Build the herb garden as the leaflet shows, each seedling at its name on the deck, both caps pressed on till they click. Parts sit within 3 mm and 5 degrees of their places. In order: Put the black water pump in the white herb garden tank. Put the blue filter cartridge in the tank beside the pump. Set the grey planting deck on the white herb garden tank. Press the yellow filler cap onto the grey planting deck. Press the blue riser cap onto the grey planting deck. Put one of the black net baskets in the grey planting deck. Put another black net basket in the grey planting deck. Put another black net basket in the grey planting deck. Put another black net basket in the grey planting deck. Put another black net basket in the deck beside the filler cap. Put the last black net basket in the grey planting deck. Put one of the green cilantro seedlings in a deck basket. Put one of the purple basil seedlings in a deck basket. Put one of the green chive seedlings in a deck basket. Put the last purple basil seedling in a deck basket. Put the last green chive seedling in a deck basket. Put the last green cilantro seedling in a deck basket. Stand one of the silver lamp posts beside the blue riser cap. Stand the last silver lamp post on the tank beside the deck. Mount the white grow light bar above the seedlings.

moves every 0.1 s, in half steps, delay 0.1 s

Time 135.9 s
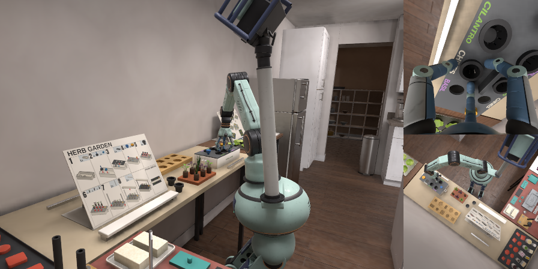C511 R537600670500600499416500554058t500463646i532519646m469518646e542490597

Rm499501501
Rm499501501
Rt500501500i499500500
Ri497499500
R500500500t500499500i499499500m497502500
R500490500
R498476496
R490454477m501500500
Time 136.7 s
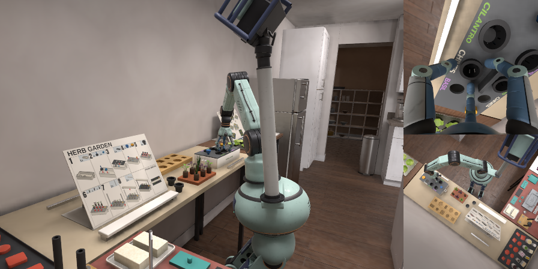C511 R537599669500600500416500554061t500462646i533519646m466520647e542490597

R477438454500498500500
R462440425500496498500
R449454402
R444470393500498500500
R444478391498496502500
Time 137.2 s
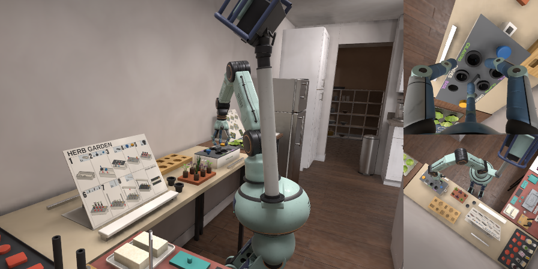C511 R527585651501600501415500552061t500462646i533519646m467519647e540477581

R444482391
R443486387498496500500
R441492387
R441494387
R441496387496496502500
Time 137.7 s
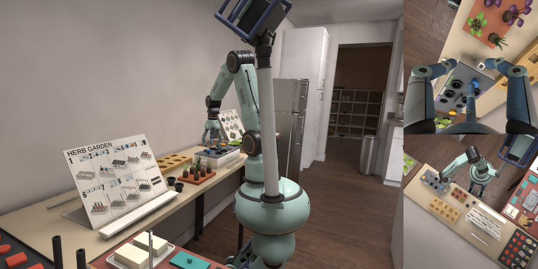C511 R512581621501600501413500550061t500462646i533519646m467519647e539468558

R442498389
R440500389498496502500
R439504387
R439508385498496500500
R439510385
